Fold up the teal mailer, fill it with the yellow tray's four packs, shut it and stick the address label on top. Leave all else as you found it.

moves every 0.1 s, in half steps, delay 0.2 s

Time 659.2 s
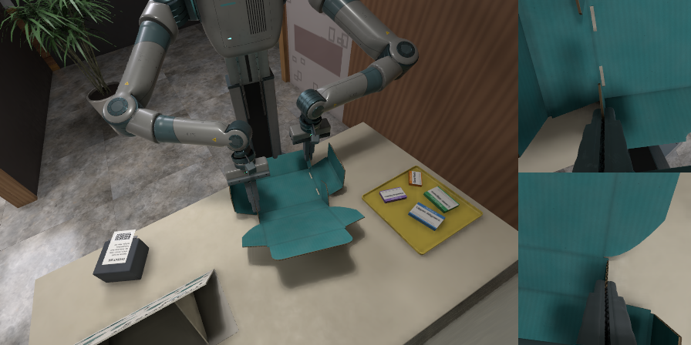C548 R475682372505596473402500480002e390603410 L524685428498599511402501480002e598614463

R505508492526498504500 L499500508480498495500
R504506494520498503500 L496500506484498497500
hold
hold
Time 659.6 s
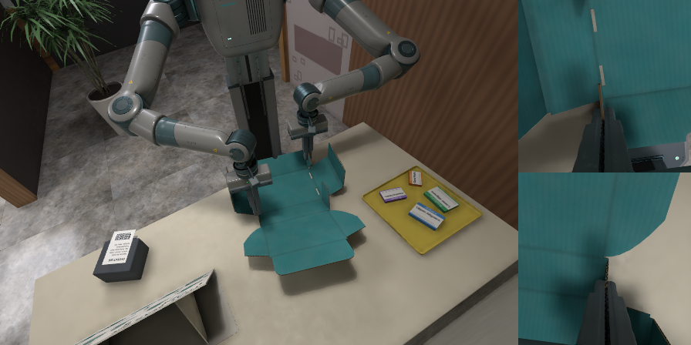C548 R476684369502599489402500480002e397601408 L523685430501600499402501480002e600614465

hold
R502500504500498500522
hold
hold
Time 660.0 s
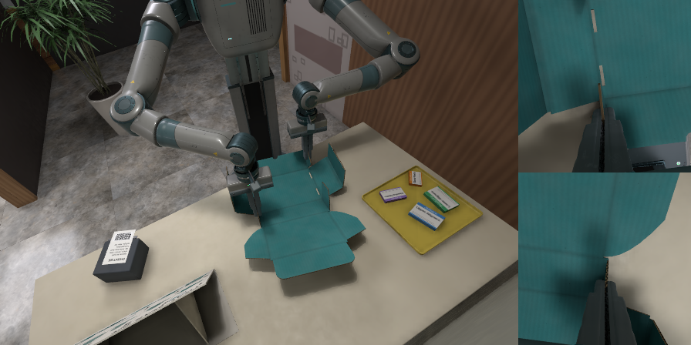C548 R476684369502600490402500480007e397601408 L523685430501600498402500480002e600615465

hold
hold
R498484502504500500500
R498464500510502501500
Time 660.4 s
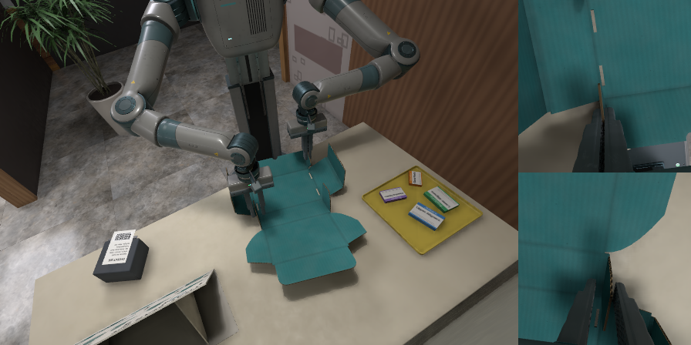C548 R476684369502600490402499479024e398601408 L523686430501600497402500479002e600615465

R496446498514502503500e515466485
R498438498516502503500
R498452502
R498470502
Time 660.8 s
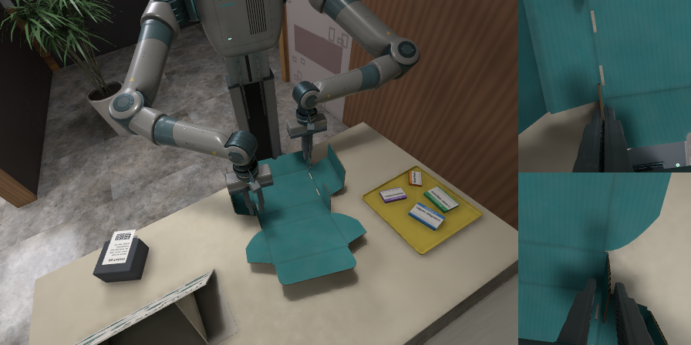C548 R476679369501600496402500480024e398599407 L523686430501600497402500479002e600615465

hold
hold
hold
hold
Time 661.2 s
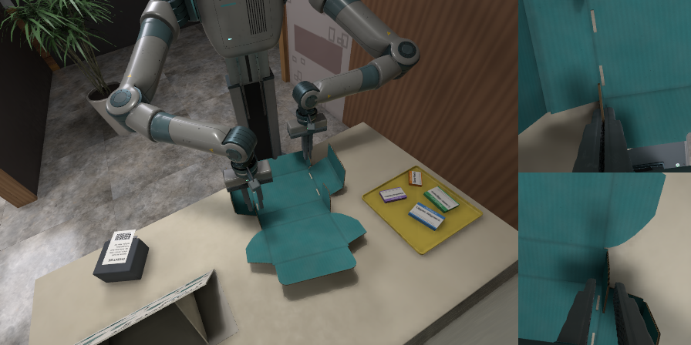C548 R476674369500600500402500480024e399595405 L523686430501600497402500479002e600615465

hold
R500500500500498500476
R502504496
R502508496
R500512498
R498514502
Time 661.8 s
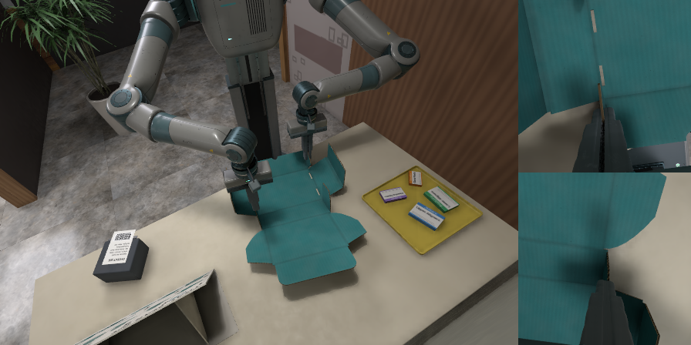C548 R476675368500600500402500479000e400595405 L523686430501600497402500479002e600615465

R498514506
R496506524
R491496545
R484498563
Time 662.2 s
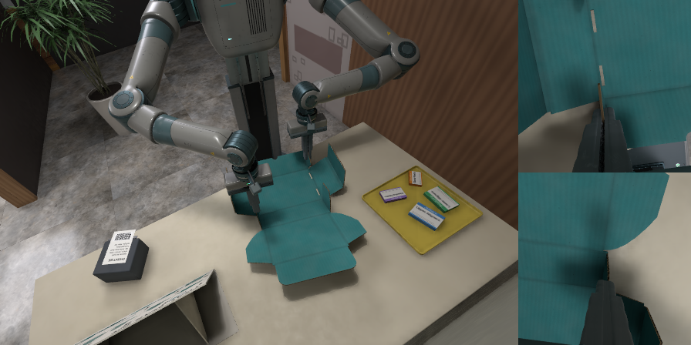C548 R476676369500600499402500479000e400596406 L523686430501600497402500479002e600615465

R483504573
R483514573
R483522573e475518512 L500498502
R485530569e479518512
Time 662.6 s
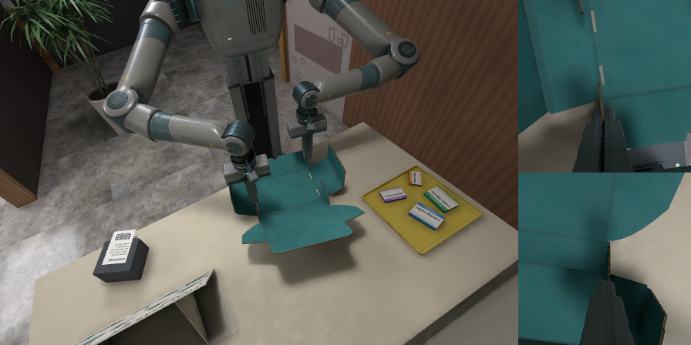C548 R474675377500600499402500480000e395597407 L523685430501600497402500479002e600615465

R485534567
R486540561
R486544555
R491536537
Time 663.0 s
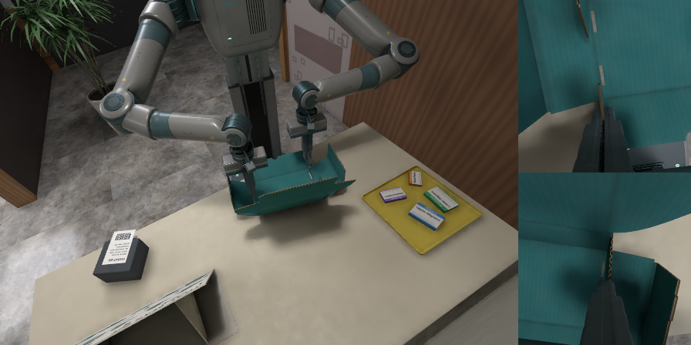C548 R472679389500600499402500479000e390600409 L523685430501600496402500479002e600615466

R493526519
hold
R498510500
hold
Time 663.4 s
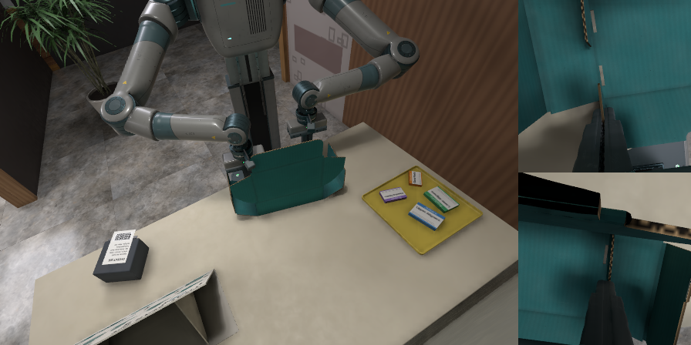C548 R471682394500600499402500479000e388602410 L523685430501600496402500479002e600615466

hold
L500500502500500500522
hold
hold
hold
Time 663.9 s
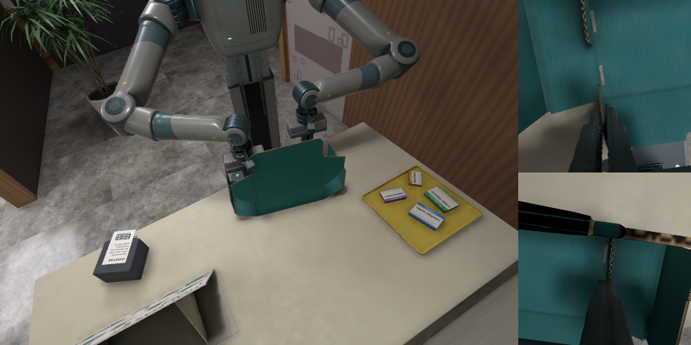C548 R471682394500600500402500479000e388602410 L523686430501600496402500479022e600615466

L500484502502502500500
L500460504504502500500
L500438506504500500500
L501426508506500502500
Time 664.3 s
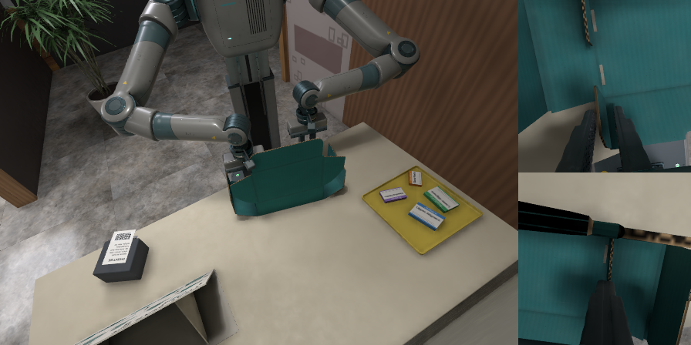C548 R471682394500600499402500479000e388602410 L523684430501600497402500480024e601614465

L500436506
L498458504
hold
hold
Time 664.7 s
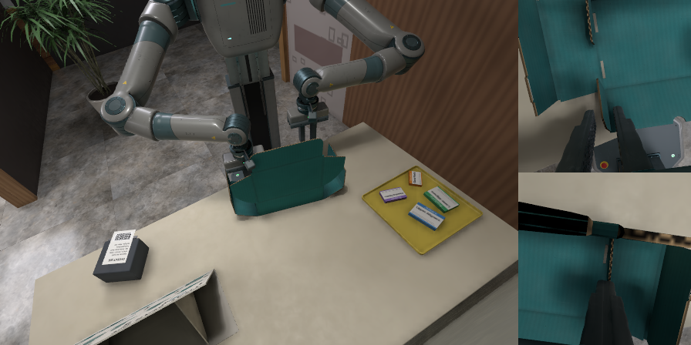C548 R471682394500600499402500479000e388602410 L523674431500600499402500480024e602610463

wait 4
L500500500
hold
hold
L498502498500498500476
L498506496
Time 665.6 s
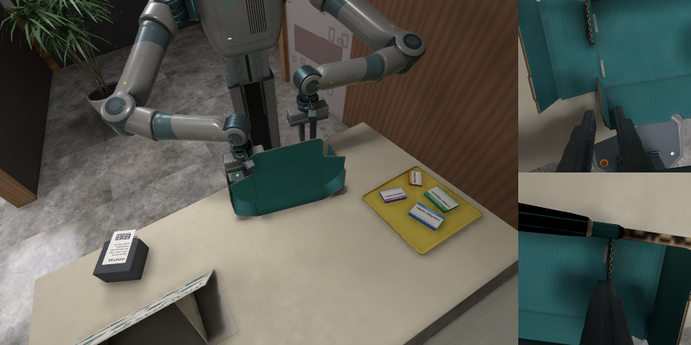C548 R471682394500600500402500479000e388602410 L523673431500600500402500480024e602609463

L498510496
L498514498
L500516500
L500514498
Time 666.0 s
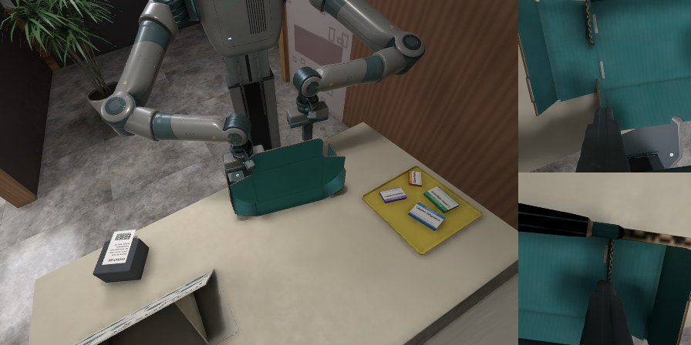C548 R471682394500600500402500479000e388602410 L523674430500600500402500479000e601610463

L503508486
L506504470
L509506457e495488486
L511510451
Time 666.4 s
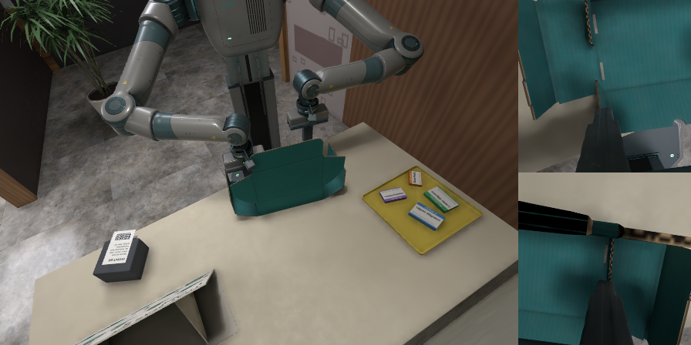C548 R471682394500600499402500479000e388602410 L523675429500600500402500479000e601610463

L511514451
L511518453
L511522455
L511526457
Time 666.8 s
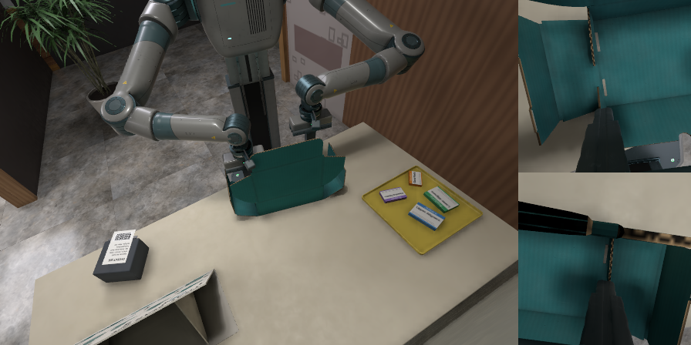C548 R471682394500600499402500479000e388602410 L525676421500600500402500479000e600608461

L509528457
L509532459
L509536463
L508536467
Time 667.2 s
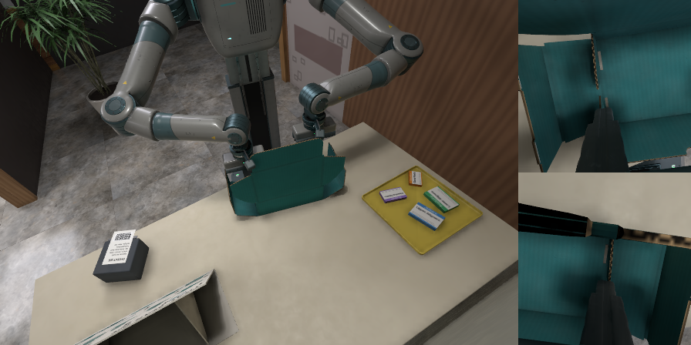C548 R471682394500600499402500479000e388602410 L527678414500600500402500479000e599608459

L506532477
L501526488
L494518494
L488514497
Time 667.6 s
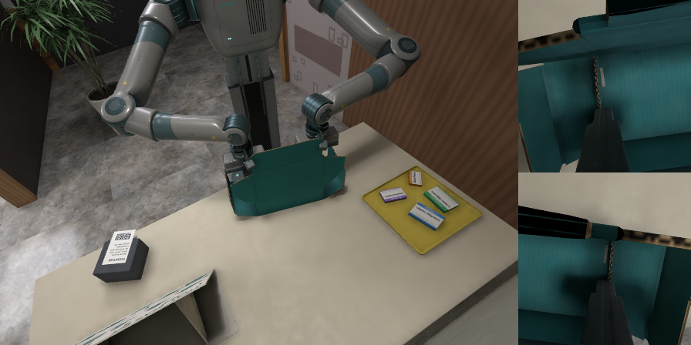C548 R471682394500600500402500479000e388602410 L528683408500600500402500479000e596609458

L488514497
hold
hold
R498508500 L500514500
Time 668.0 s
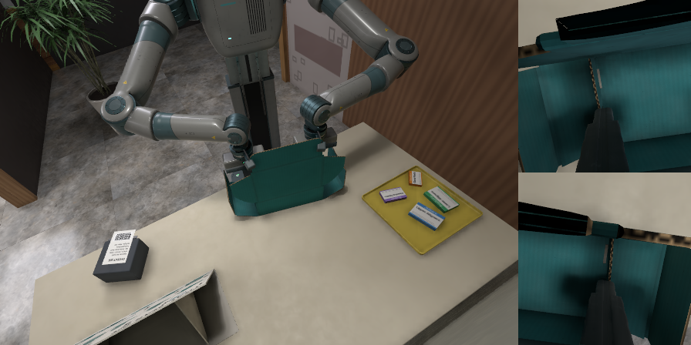C548 R471682394500600499402500479000e388602410 L526683407500600500402500479000e595610457

L500514500
hold
R496484500498500500540
R490440499494500498540
R474402498486500497540
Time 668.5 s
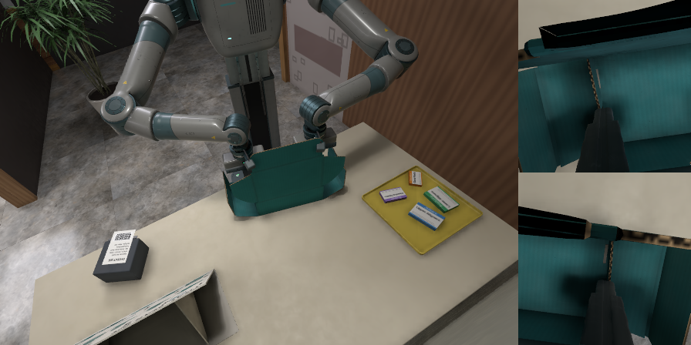C548 R471682394500600499402500479000e388602410 L526683407500600500402500479000e595610457

R450384500480500495540e430436501
R418406500478500496540e403442517
R390440500478500496526e380458539
R372470499478500496500e364468558
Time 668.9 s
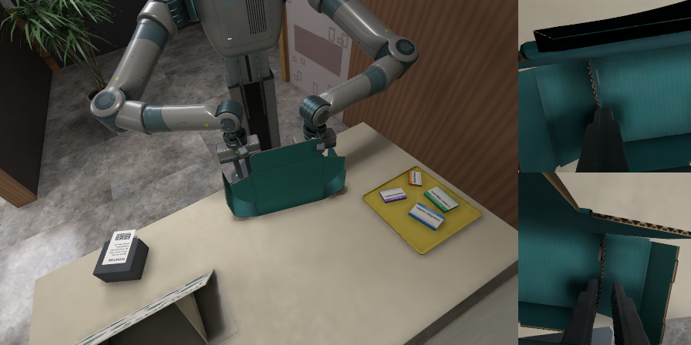C548 R466668394502600491402500479043e378594411 L526683407500600500402500479000e595610457

R364486500478500496500
R372500499481500489500
R392516500487500481500
R428534501496500470500
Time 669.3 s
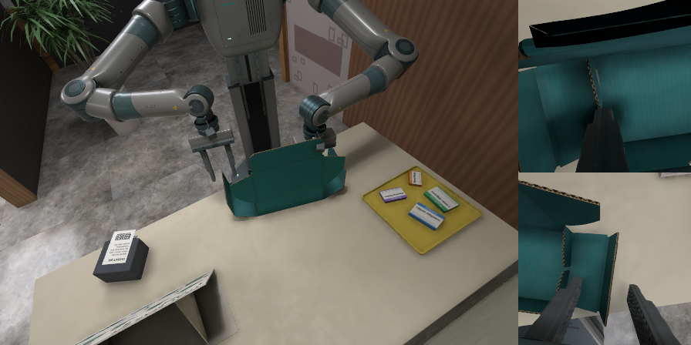C548 R448662393505598479402500479060e361590418 L526683407500600500402500479000e595610457

R468548504503500462500
R500556504509500457500
R516558505513498455500
R522558504515498453500
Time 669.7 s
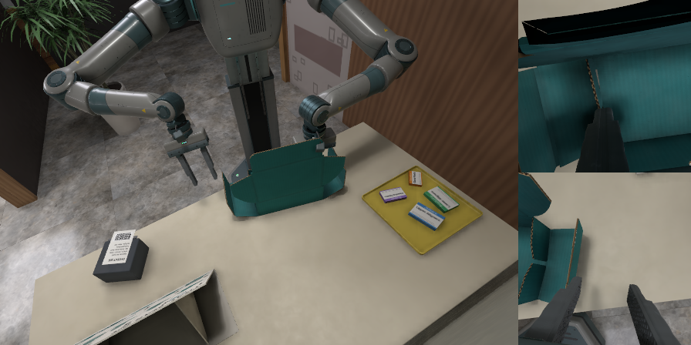C548 R433668394522594475404517479060e338589437 L526683407500600500402500479000e595610457

R522556504515498453500
R532562506513500453500
R551572508511500455500
R571566513511500457500e524552496
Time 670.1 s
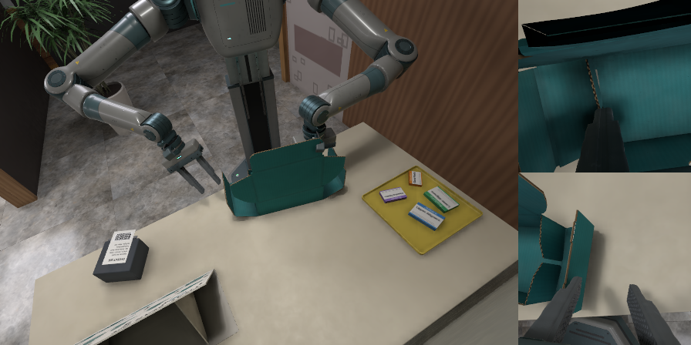C548 R436677394543588483410540480060e334592442 L526683407500600500402500479000e595610457

R581544516509500457500e530552492
R581514516508502465500e525538490
R571496515
R565480515
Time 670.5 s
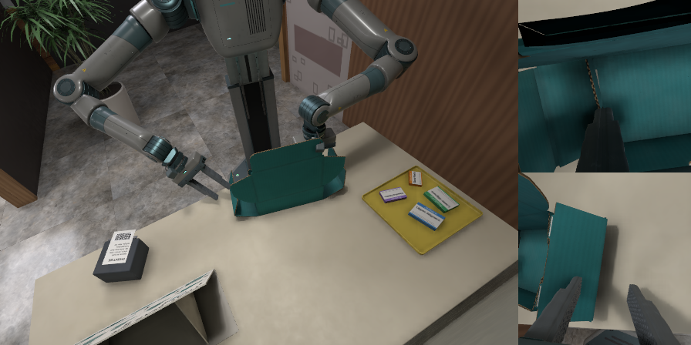C548 R447688396567574489426565484060e337601443 L526683407500600500402500479000e595610457

R555470512500500498500
R555466512
R555470512
R559478516498500506500
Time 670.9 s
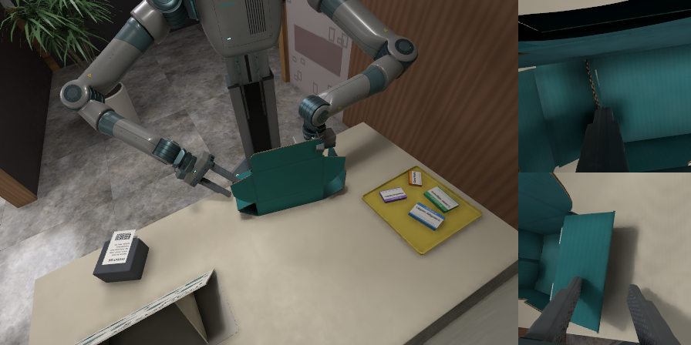C548 R457685398571569489430570485060e341603441 L526683407500600500402500479000e595610457

R561486518497498518500
R553490514496500522500
R534492506
hold
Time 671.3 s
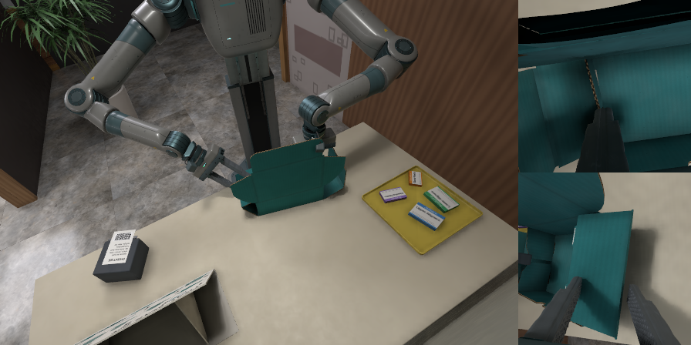C548 R467681401568573489426566484060e347606436 L526683407500600500402500479000e595610457

hold
hold
R504504502497500512472
R506508502494500526500
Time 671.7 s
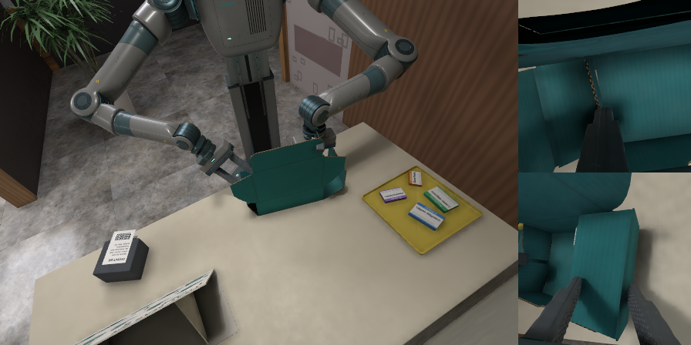C548 R469680401563576487423561484060e349607435 L526683407500600500402500479000e595610457

R510514503491500539500e557506456
R510518503491500543500
R510524503489500545500
R508532503491500545500
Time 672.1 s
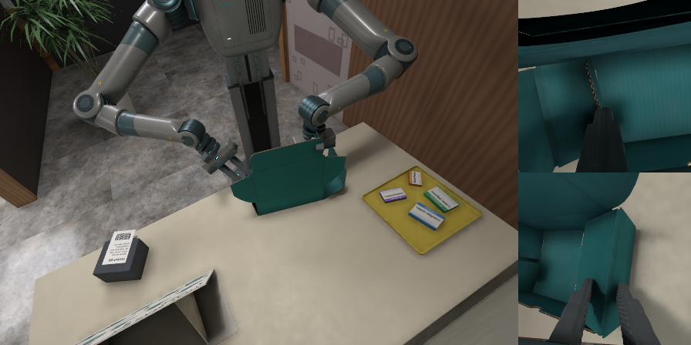C548 R470682401555582485417552482032e353608432 L525683407500600500402500479000e595610457

R506540502489500547500
R502544500489500549500
R496542500489500549500
R490538499489500547500
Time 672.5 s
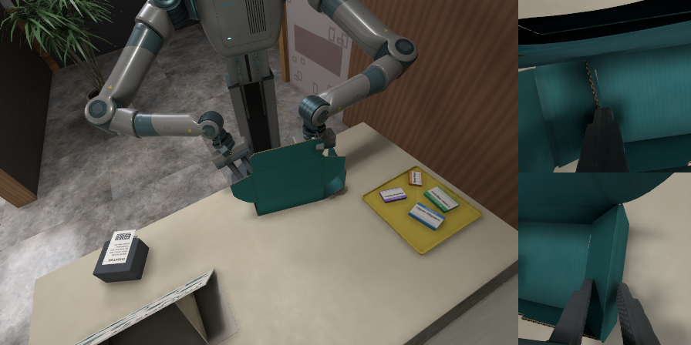C548 R471687402530593480405526480032e370611422 L526683407500600500402500479000e595610457

R490526499492500533500
hold
R492508499499500508500
hold
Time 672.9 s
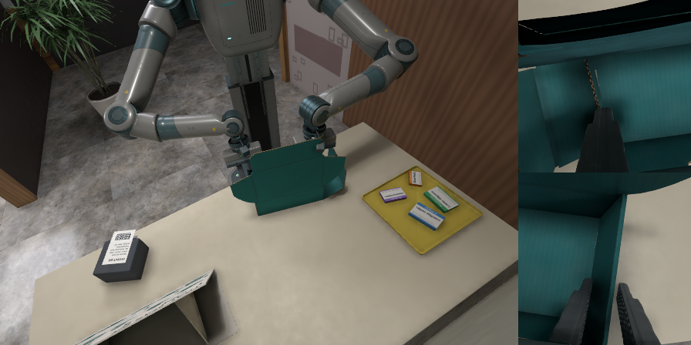C548 R471692402509597475402503479033e381613418 L526683407500600500402500479000e595610457

hold
R496504500
hold
R496504500500500502477 L502508502
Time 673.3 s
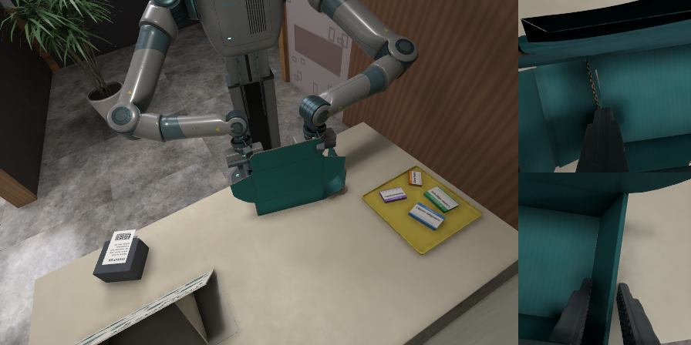C548 R470693401506597475402501479033e383614418 L526683407500600500402500479000e595610457

R492504499499500508500 L504476498492500497500
R488502499497500514500e525494486 L497444492482500497500
R492502501497500514500 L466424478476500504500e505474488
L429430465479500514500e484484477
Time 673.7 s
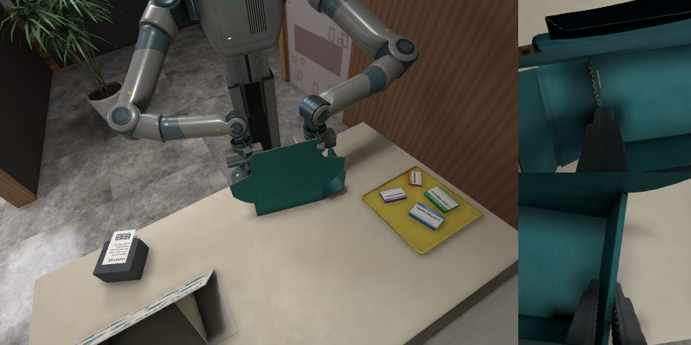C548 R470693401505597475402500479012e383614418 L526682407500600499402500479000e595610457

L393458455486500525500e458504469
L370482447488500531500e442522468
L360494442490498535500e432532471
L358498442490500535500e428536473
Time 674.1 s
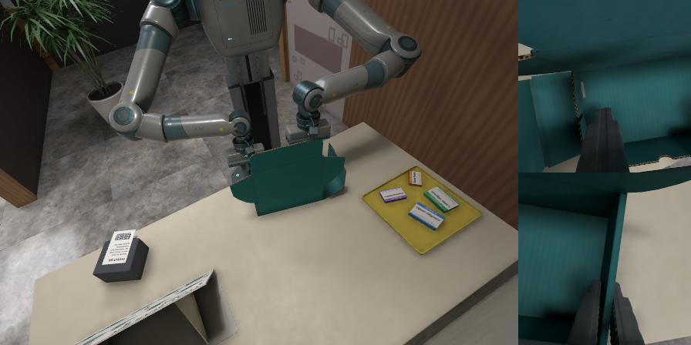C548 R469693401501596474402495479012e385613416 L517672402495599487402492479000e593607454

L358498442492500535500e424536475
L360502444492500535500e422538477
L372516449492500531500
L393532459494500523500
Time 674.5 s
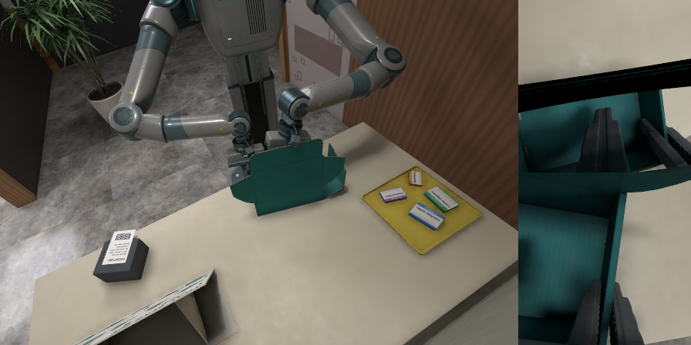C548 R469693401501596474402495479011e385613416 L494671392476596483406473480000e582612449

R498500502 L430532477495500514500
L465520490
hold
hold
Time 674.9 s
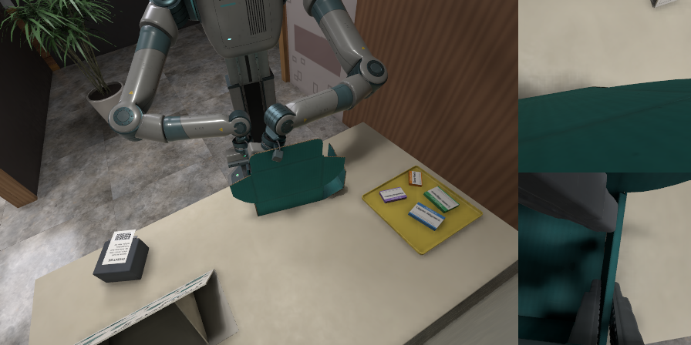C548 R469693401501596474402495479011e385613416 L474676384462590480411459481000e569619447

hold
hold
hold
L502498504
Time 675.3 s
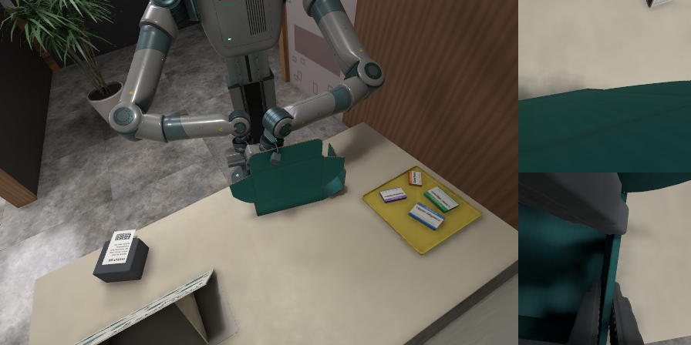C548 R469693401501596474402495479011e385613416 L474676384461590479411458481000e569619447

hold
hold
hold
hold
L500506502
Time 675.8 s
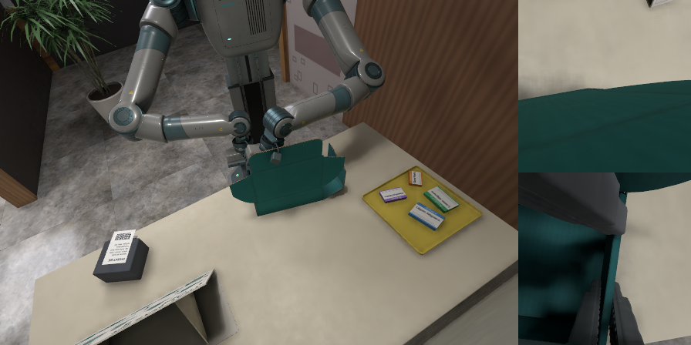C548 R469693401501596474402495479011e385613416 L474676384461590479411458481000e569619447

L500514502
R498504502 L502524502
R498510502 L504528504
R498516502 L508534503
R498520502 L510544505
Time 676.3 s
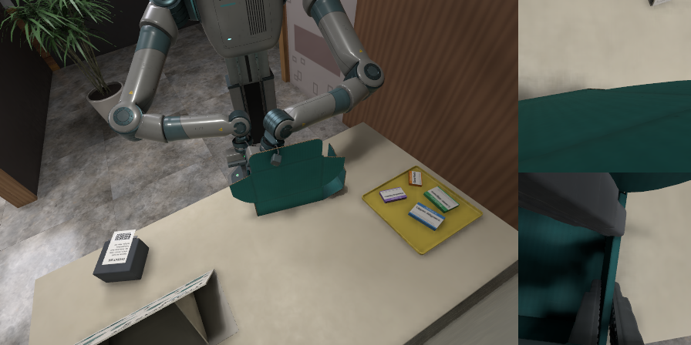C548 R469693401501596474402495479011e385613416 L474678384461590479412457481000e569620448

R498520502
L508540503
hold
R498512500
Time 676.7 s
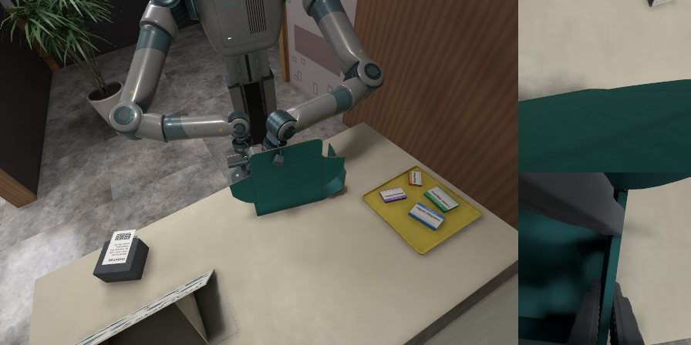C548 R469695401501596473402496479011e385613417 L474679384459589478413455482000e570621449

hold
hold
R500506500500500506519 L504520504
R500502500 L500504502
L500500502
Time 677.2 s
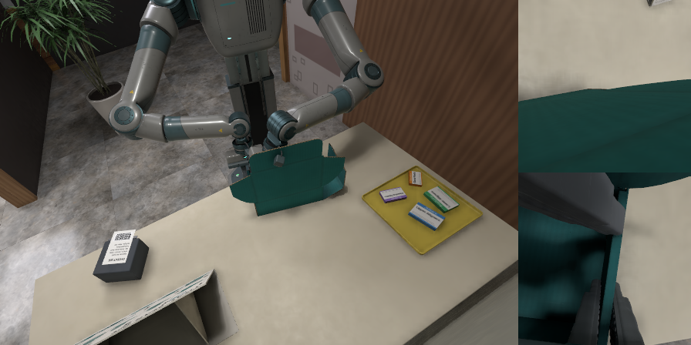C548 R469695401501596473402495479011e385614417 L474679384458588479413454482000e570622449

R502492502
hold
hold
hold
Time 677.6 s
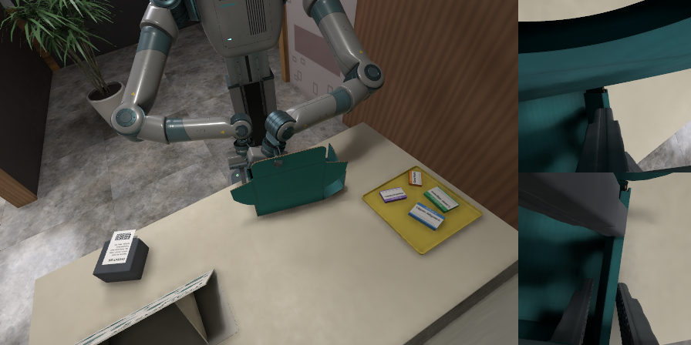C548 R469695401499597474403493479030e386614416 L474678384460590480412457481000e569621448

hold
hold
hold
L519470509500500496540e518478493
L541440517499500492540
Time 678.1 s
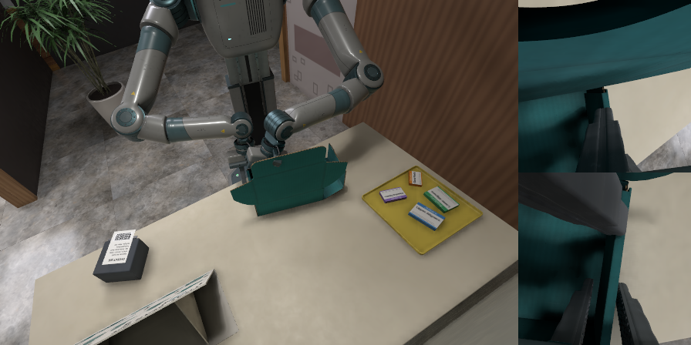C548 R469695401499596474403493479030e386614416 L474678384461590479412457481000e569621448

L578430531501498484540
R500498502 L606446547502498474523
L626466559506498466500
R500492504 L635474563505500462500e567450511
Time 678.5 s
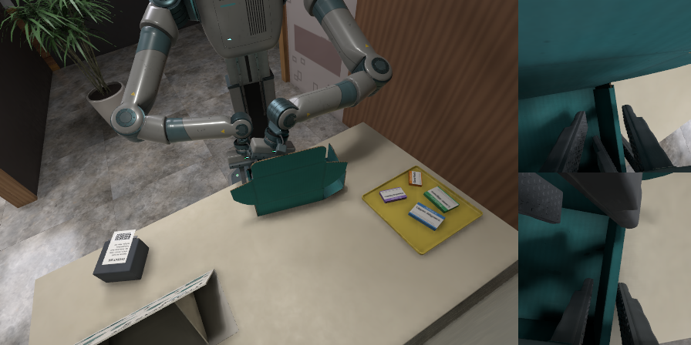C548 R469695401499596474403493479030e386614416 L482670387466592479409462481059e574616447

R499466510 L637478565505500462500e569448515
R495432516 L639476562505500462500
R494406523 L639478564503500464500
R496400522500500502500 L637480563502498468500
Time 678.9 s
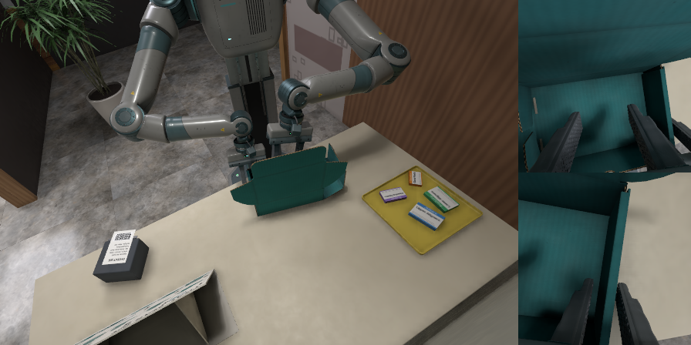C548 R469692402499596474403493479030e386613416 L503666397486597481404482480060e586608450

R500414504507502508500e520450471 L637486561498498476500
R509436481513504517500e548452465 L634490559495498484500
R519462457520504527500 L634492557491500491500
R524482446524504530500 L634494557490500495500
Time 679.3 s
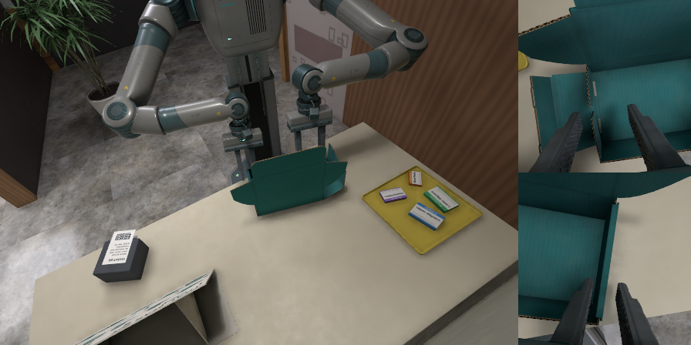C548 R468677404497597475403492479030e385607413 L526663407502598480402498479060e599602456

R519492459518502523500 L632494555490500497500
L626496553490500499500e595466624
R502496494502500504500 L606510547489500509500e586470632
R496498500 L581524538489500521500e574476635
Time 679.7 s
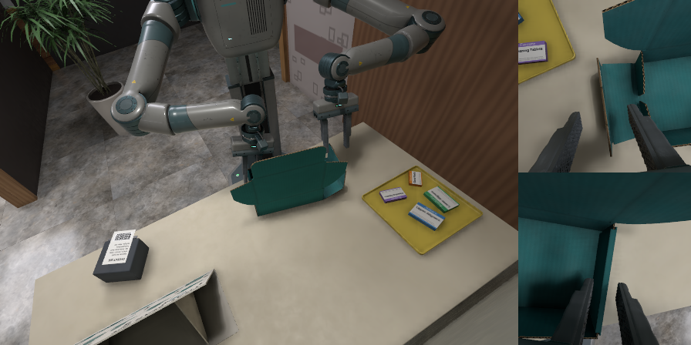C548 R472674396482598487404480479030e398601407 L549662415505596474402500479060e616598473

L544540523490500533500e555490620
L513548509493500541500e537498596
R498500500 L490554499493502547500
L480554495493502549500
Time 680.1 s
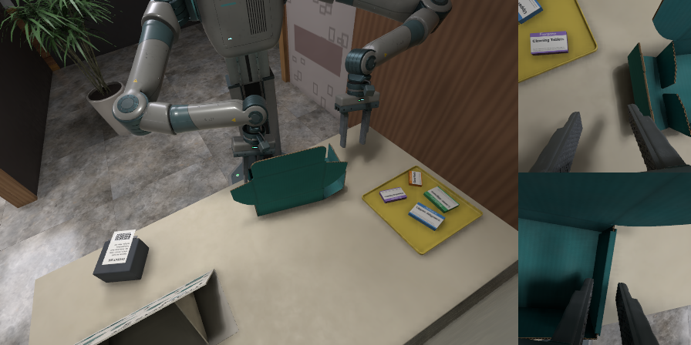C548 R472674396481597487405479479030e400600407 L561667421493595469403486479060e629594495

L478552496493502549500
L478548498493500547500
L484534497494500532500
hold
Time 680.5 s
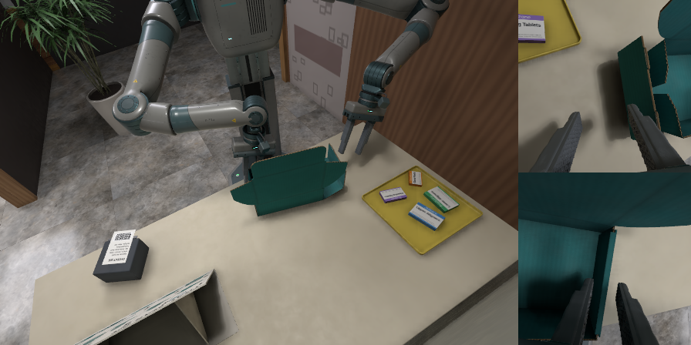C548 R472674395481597487405479479030e399600407 L558677420465587466412457482060e632596508

hold
hold
hold
hold
